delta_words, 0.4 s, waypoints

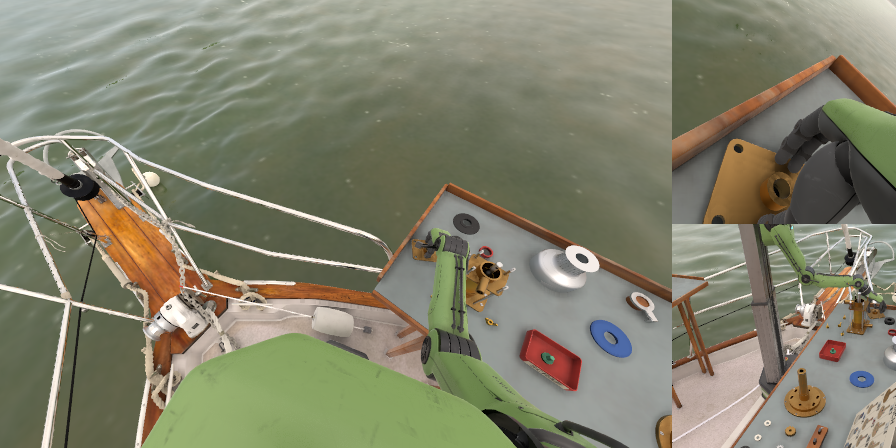R 347 751 387, 0 100 0, 37 0 93, 50, tips 15 15 124, 24 79 126, 7 80 126, -10 41 66. Base. Camera 772, 0 83 55, 100 0 0

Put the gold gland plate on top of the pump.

R right 0 close 15t500508500i500491500m500490500r500499499 B500500500
